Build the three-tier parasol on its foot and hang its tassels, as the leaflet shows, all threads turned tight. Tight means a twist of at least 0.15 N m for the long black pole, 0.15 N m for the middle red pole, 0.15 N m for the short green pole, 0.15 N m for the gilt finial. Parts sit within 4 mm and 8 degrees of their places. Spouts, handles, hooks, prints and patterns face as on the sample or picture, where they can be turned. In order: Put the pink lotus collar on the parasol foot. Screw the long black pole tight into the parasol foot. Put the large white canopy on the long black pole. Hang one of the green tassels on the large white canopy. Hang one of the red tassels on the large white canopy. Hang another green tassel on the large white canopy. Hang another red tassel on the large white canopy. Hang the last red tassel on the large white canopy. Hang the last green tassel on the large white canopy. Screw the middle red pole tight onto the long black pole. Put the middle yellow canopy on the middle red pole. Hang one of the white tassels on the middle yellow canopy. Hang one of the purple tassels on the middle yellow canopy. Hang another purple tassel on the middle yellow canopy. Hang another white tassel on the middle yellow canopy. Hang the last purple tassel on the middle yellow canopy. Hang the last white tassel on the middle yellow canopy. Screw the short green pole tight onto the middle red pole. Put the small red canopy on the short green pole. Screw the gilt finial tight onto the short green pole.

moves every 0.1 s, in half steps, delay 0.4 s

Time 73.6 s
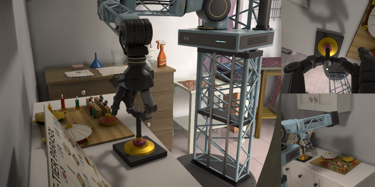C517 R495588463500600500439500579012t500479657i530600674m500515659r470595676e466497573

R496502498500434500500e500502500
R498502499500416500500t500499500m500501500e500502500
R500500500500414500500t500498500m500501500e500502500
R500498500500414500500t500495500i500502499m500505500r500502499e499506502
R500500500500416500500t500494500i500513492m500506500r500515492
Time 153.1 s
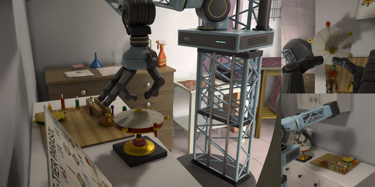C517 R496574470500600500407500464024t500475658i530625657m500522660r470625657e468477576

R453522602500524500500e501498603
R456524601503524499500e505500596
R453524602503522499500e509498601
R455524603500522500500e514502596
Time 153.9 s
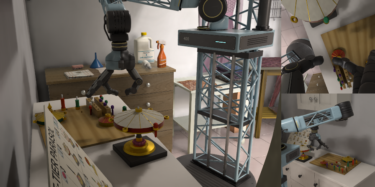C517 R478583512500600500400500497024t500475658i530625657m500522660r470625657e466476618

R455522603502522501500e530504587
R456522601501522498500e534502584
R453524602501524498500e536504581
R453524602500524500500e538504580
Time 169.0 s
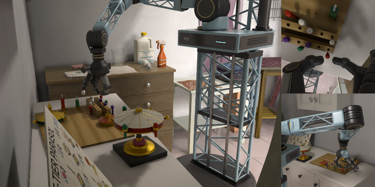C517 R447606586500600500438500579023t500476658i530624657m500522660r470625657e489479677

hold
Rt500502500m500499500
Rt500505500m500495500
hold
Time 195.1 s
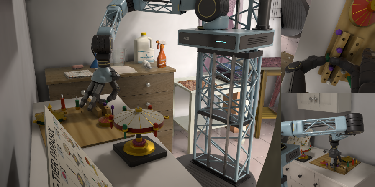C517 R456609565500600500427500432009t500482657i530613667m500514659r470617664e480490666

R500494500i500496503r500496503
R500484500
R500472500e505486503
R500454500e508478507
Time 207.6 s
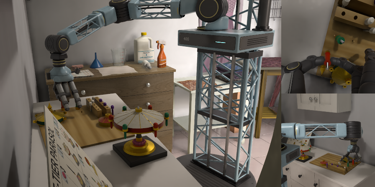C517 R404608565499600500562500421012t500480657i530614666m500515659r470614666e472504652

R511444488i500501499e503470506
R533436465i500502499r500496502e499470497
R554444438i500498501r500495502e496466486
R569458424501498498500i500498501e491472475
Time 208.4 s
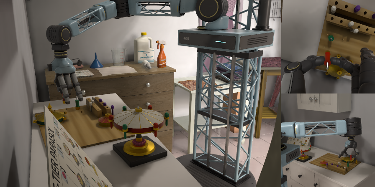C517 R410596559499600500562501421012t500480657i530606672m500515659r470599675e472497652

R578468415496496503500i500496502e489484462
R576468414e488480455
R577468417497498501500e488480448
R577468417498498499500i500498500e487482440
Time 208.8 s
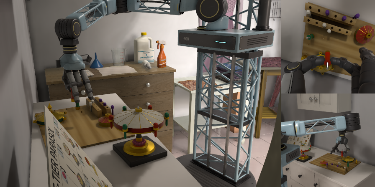C517 R425589542499600500563501422012t500480657i530602673m500515659r470595676e470491645

R575468416e487484436
R575468416501498498500i500497501e487484427
R575470416502498496500e488486421
R576468414503496495500e490486417
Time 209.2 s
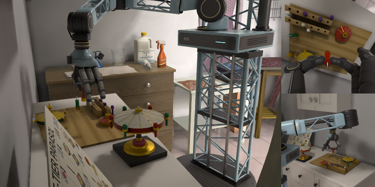C517 R440583525497600498564501423012t500480657i530598675m500515659r470595676e468487635

R576468414e493486412
R575468416502498496500e496488416
R575470416501498498500e499486413
R575468416e503484415
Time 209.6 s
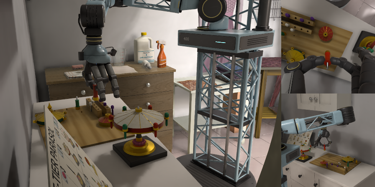C517 R456576508497600499565501424012t500480657i530595676m500515659r470595676e465483621

R575468416500498500500e507484413
R577468417e509486412
R575470418498498499500e512490411
R571470420498498499500e515490415
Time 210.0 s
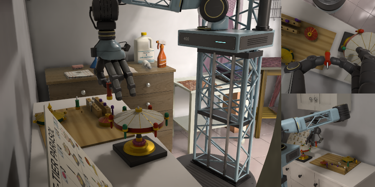C517 R473569488499600500567501425012t500480657i530595676m500515659r470595676e464479599

R559474434e515490431
R542480452500498500500e513492448
R526490473
hold
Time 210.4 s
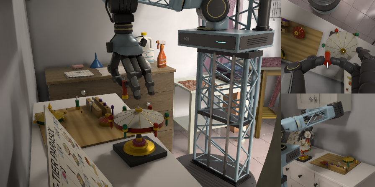C517 R486563473499600500567501426012t500480657i530595676m500515659r470595676e466477585

hold
hold
hold
hold
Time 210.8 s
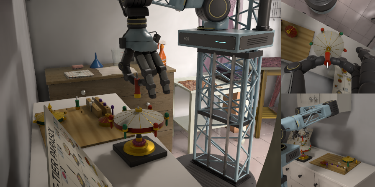C517 R496559463499600501568501427012t500480657i530595676m500515659r470595676e469476573

Re495522502
Re491544500
R500500500e489554503
Re491556500
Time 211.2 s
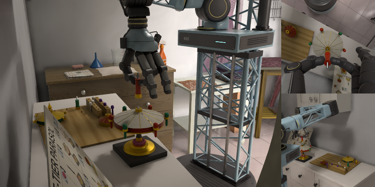C517 R496559462500600500568501427012t500480657i530595676m500515659r470595676e469476573

Re492558498
Re494554499
Re496556495
Re497548496
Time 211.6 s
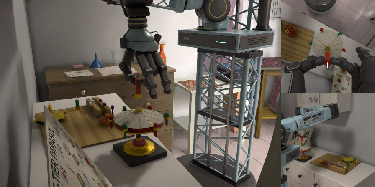C517 R496559462500600500568500427012t500480657i530595676m500515659r470595676e467482574

hold
hold
hold
hold
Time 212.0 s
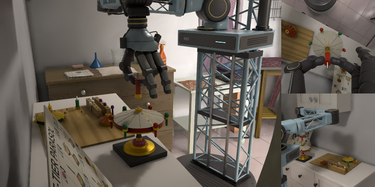C517 R496559462500600500568500427012t500480657i530595676m500515659r470595676e466494574

hold
hold
hold
hold
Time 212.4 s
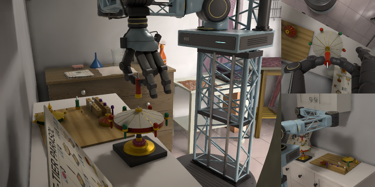C517 R496559462500600500568500427012t500480657i530595676m500515659r470595676e466497573

hold
hold
R499516502498500499500
R499530502
R498534504497500501500e497522510
R501526503497500501500e497522510
R501514503
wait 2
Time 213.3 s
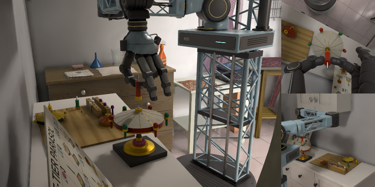C517 R496562462500600500568500427012t500480657i530595676m500515659r470595676e465498574

hold
hold
R502502501
R502504501
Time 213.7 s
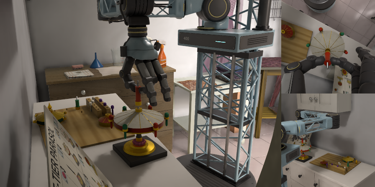C517 R496566463500600499568499427012t500480657i530595676m500515659r470595676e465501575

R501508503
R499508502
R500510500
R500510500
R500508500
hold
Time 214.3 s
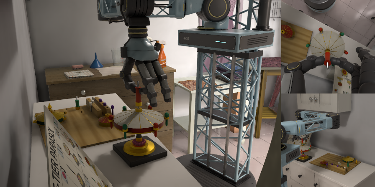C517 R496567463500600499568499427012t500480657i530595676m500515659r470595676e465502575

hold
Rt500505498m500492496
R500500500503504499500m500491496
R500502500503532499500e501504494
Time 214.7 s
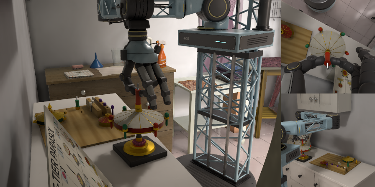C517 R496569463500600498568499427012t500480657i530595676m500515659r470595676e465502575

R499502497503562499500t500505498
R499500497500580500500e499504497
R499500497500584500500
R498502499500584500500e500502500
R498502499500584500500e500500500
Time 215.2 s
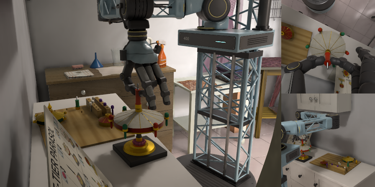C517 R496569463500600500562500422011t500480657i530595676m500515659r470595676e465502574

R498502499500584500500
R498500499500582500500e500498500
R497500501500582500500e500502500
R497502501499582497500e500504500
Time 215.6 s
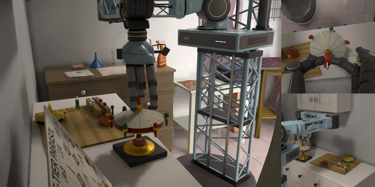C517 R496569462500600500502500400011t500480657i530595676m500514659r470595676e465502574

R497502501498584499500e500502500
R497502501500584500500
R497502501500584500500e500500500
R496500503500582500500e500502500
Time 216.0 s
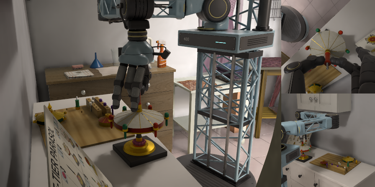C517 R496569462499600500453500412011t500480657i530595676m500515659r470595676e466502574

R496500503498582499500
R498502504500582500500e498502504
R498502504501584498500
R498502504501584498500e500504500
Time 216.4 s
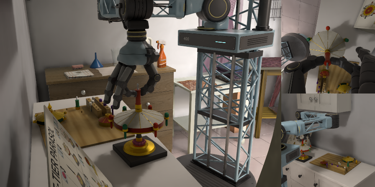C517 R495569462499600500412500453011t500480657i530595676m500514659r470595676e465501574

R498500504500582500500
R498500504500582500500e499498506
R500498504500582500500e498502508
R500498504500578500500
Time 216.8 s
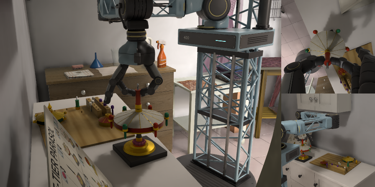C517 R495569462500600500400500510011t500480657i530595676m500514659r470595676e465501574

R501496503500550500500
R501494503500520500500
hold
hold
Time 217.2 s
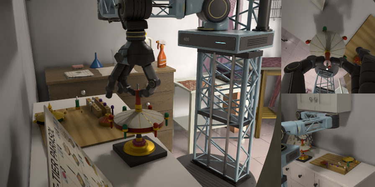C517 R495569463500600500422500563011t500480657i530595676m500514659r470595676e465501574

R501498503498500499500t500505498m500494497
R504502502498496499500t500502499m500498499
R503504504500466500500t500499500m500501500e500508500
R502502501499434502500e500508500
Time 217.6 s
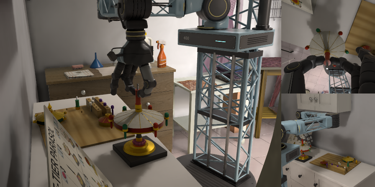C517 R495568463500600501439499579012t500479658i530595676m500514660r470595676e465500574

R500502500499416502500t500499500m500501500e500508500
R500498500500414500500t500499500
R500500500500414500500t500497500m500503500e500500500
R499500497500414500500t500494500i500510495m500508500r500510495e500502500
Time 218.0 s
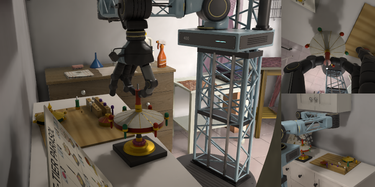C517 R495569463500600501428500570014t500478658i530595676m500515660r470595676e465500575

R500500500500416500500t500495500i500519489r500518490e500506500
R501498498500416500500t500499500i500520488m500504500r500522486e499506502
R501498498500416500500i500518488r500516489
R501500498500416500500i500511492r500512491e500498500
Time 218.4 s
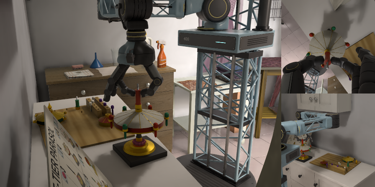C517 R495569463500600500401500517018t500476658i530595676m500518660r470595676e465500575

R500502500500416500500t500501500i500507494r500507494e500504500
R500500500500416500500r500504496e500506500
R500498500500416500500i500503497e500500500
R503500499500416500500e500502500
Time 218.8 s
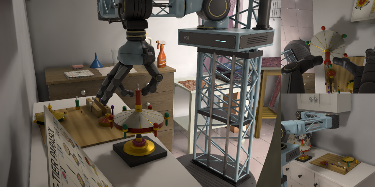C517 R495569463500600500409500458026t500474658i530619662m500523660r470618662e465501574

R501500498500416500500e500502500
R501498498499416502500r500501500e499506502
R502500501500416500500
R502502501500416500500e500500500
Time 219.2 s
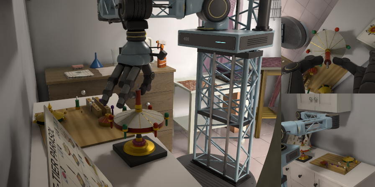C517 R495569463500600500448500414026t500474658i530624657m500523660r470624657e465502574

R502502501500416500500e500502500
R502498501500416500500e500506500
R502498501500416500500
R502500501500416500500e500498500
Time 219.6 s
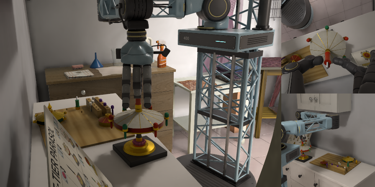C517 R495569463500600500506500400026t500474658i530625657m500523660r470625656e465502574

R500500500499416502500e500500500
R500500500500416500500e500504500
R501500503500416500500e499506502
R501500503500416500500
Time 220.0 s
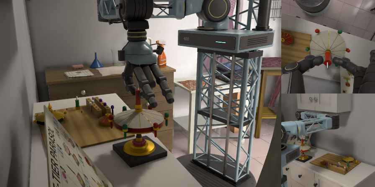C517 R496569463500600500561500421026t500474658i530625657m500523660r470625657e465502574

R501500503500416500500e497500501
R500498500500416500500e499504502
R500500500500416500500
R499500502499416502500e499500502
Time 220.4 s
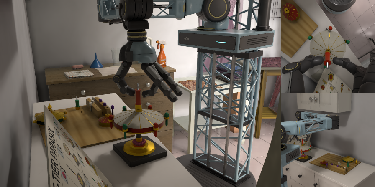C517 R496569463500600500595500469026t500474658i530625657m500523660r470625657e465503574

R499500502499416502500
R499500502500416500500e499504502
R499498502500416500500e500504500
R500500500500416500500
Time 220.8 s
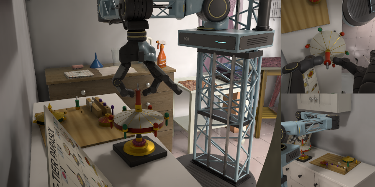C517 R496569463500600500596499528026t500474658i530625657m500523660r470625657e465503574

R499500502500418500500e499500502
R499500502500418500500e500504500
R499500502500416500500e499506502
R498500499499420502500
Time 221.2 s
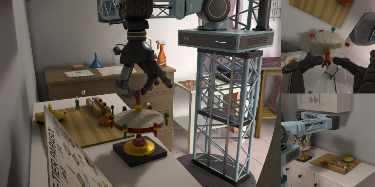C517 R496569463500600500564500577026t500474658i530625657m500523660r470625657e465503575

R500500500499448502500e499498502
R500500500
hold
hold
